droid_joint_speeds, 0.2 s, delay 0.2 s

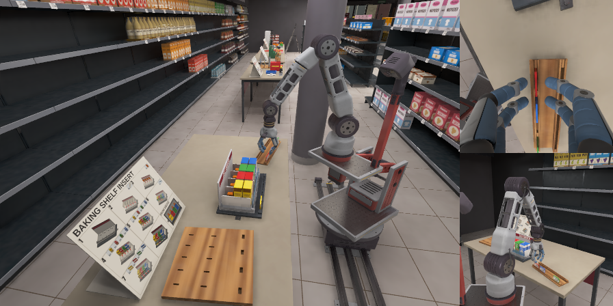R joints 29 17 129 0 33 24, 651 -197 79, 0 0 -100, 60 -80 0, 28, tips 18 -21 147, 18 22 147, -18 22 147, -18 -22 146. Torso joints 368. Base. Camera 1408 766 747, -41 -77 -49, -87 48 -4

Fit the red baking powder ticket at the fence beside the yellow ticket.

[-0.01, 0.21, 0.05, 0.00, -0.26, 0.01, 0.88, 0.000, 0.014, 0.000, 0.000, -0.008, 0.000, 0.000, -0.008, 0.000, 0.000, 0.007, 0.000, 0.000, 0.000, 0.000, 0.00]
